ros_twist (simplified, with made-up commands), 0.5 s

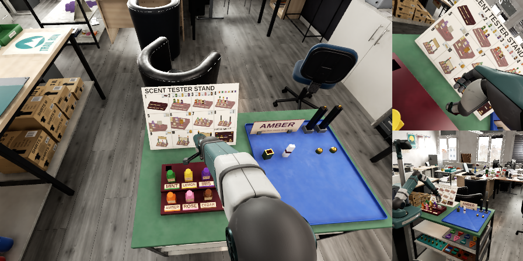R -18 657 83, 5 1 -100, -17 99 0, 38, tips 15 20 124, 21 73 126, 4 73 125. Base. Head 87 53. Camera -56 247 776, 3 61 -80, 100 -5 0

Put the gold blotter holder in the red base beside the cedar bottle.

twist: {linear: {x: 0.000, y: 0.000, z: 0.000}, angular: {x: 0.00, y: 0.00, z: 0.00}}
gripper: {position: 0.039}
thumb: {thumb_x: 0.000, thumb_y: 0.000, thumb_z: 0.000}
index: {index_x: 0.000, index_y: 0.000, index_z: 0.000}
middle: {middle_x: 0.000, middle_y: 0.000, middle_z: 0.000}
cmd_vel: {linear: {x: 0.063, y: 0.000}, angular: {z: 0.004}}
head: {pan: 0.00, tilt: 0.00}
